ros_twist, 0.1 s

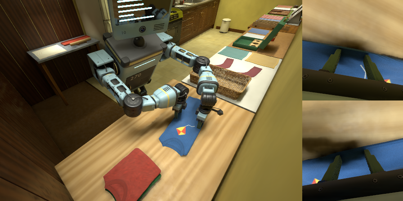R 456 44 24, 1 1 -100, -29 96 0, 56. L 608 89 24, 0 0 -100, 29 -96 0, 56. Base. Camera 871 -503 766, -59 45 -67, 63 77 -4

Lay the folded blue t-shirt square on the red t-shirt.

right_twist: {linear: {x: -0.001, y: 0.000, z: -0.026}, angular: {x: 0.00, y: 0.00, z: 0.00}}
right_gripper: {position: 0.056}
left_twist: {linear: {x: -0.002, y: -0.006, z: -0.030}, angular: {x: 0.00, y: 0.00, z: 0.00}}
left_gripper: {position: 0.056}
cmd_vel: {linear: {x: 0.000, y: 0.000}, angular: {z: 0.00}}
